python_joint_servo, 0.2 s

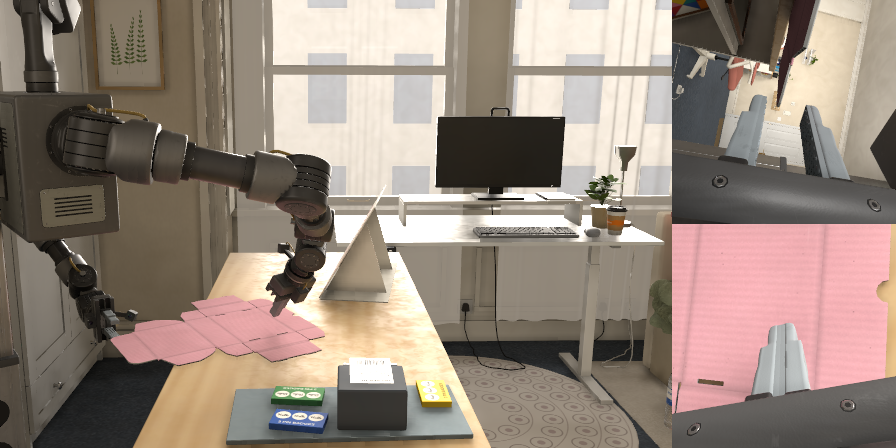R joints 78 29 -112 83 -37 19 -135, 522 -119 46, -12 56 -82, 98 20 -1, 0. L joints 11 48 -79 96 -15 43 -81, 199 106 1, -7 -100 0, 0 0 100, 30. Torso joints 841. Base. Camera -328 -1518 603, 58 79 -20, 81 -59 0
right.servo_j([1.362, 0.512, -1.961, 1.456, -0.642, 0.323, -2.349])
right.gripper.move(0.000)
left.servo_j([0.196, 0.835, -1.380, 1.671, -0.260, 0.752, -1.410])
left.gripper.move(0.030)
torso.move(0.841)
base.move(0.000, 0.000, 0.000)

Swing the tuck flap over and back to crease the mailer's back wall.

right.servo_j([1.362, 0.512, -1.961, 1.458, -0.642, 0.319, -2.347])
left.servo_j([0.196, 0.834, -1.378, 1.668, -0.260, 0.754, -1.406])
